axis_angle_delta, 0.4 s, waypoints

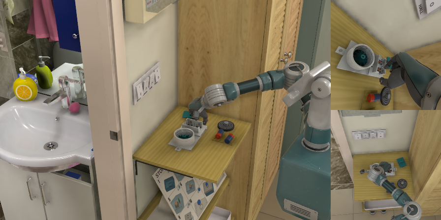R 599 -271 85, -2 -32 -95, 99 -16 3, 18, tips 15 24 124, 15 69 125, 7 44 74, -10 41 66, -21 39 60. Base. Camera -216 1143 1155, 49 -69 -53, -82 -57 -1

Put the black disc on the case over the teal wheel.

position: -5.9 -12.0 -2.8; rotation: -0.09 0.12 -0.99 11.0; gripper: 1.7; thumb: 0.0 0.0 0.0; index: 0.0 0.0 0.0; middle: 0.0 0.0 0.0; ring: 0.0 0.0 0.0; little: 0.0 0.0 0.0
base: 0.0 0.0 0.0
